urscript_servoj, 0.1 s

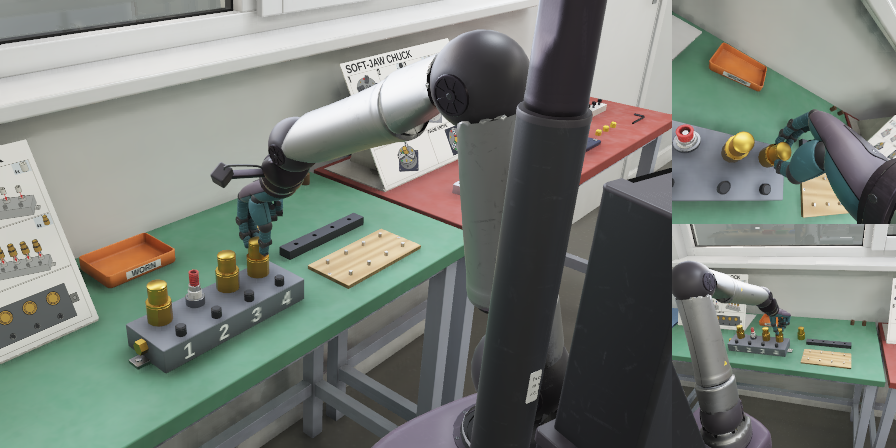R joints -45 14 -33 105 -4 27 19, 543 119 97, 0 0 -100, 100 -2 0, 20, tips 11 29 124, 24 64 125, 7 65 125, -10 43 56, -22 42 51. Torso joints 469. Base. Camera -397 541 644, 77 -47 -44, -51 -86 2
servoj([-0.7823, 0.2454, -0.5807, 1.8391, -0.0745, 0.4742, 0.3391])
rq_move(202)
set_thumb([0.011, 0.029, 0.124])
set_index([0.024, 0.064, 0.125])
set_middle([0.007, 0.065, 0.125])
set_ring([-0.010, 0.043, 0.056])
set_little([-0.022, 0.042, 0.051])
set_torso([0.469])
set_base([0.000, 0.000, 0.0000])

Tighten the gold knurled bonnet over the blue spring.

servoj([-0.7823, 0.2441, -0.5837, 1.8328, -0.0759, 0.4843, 0.3432])
rq_move(196)
set_thumb([0.011, 0.027, 0.124])
set_index([0.026, 0.066, 0.125])
set_middle([0.006, 0.067, 0.125])
set_ring([-0.010, 0.043, 0.057])
set_little([-0.021, 0.042, 0.051])
set_base([0.000, 0.000, -0.0004])
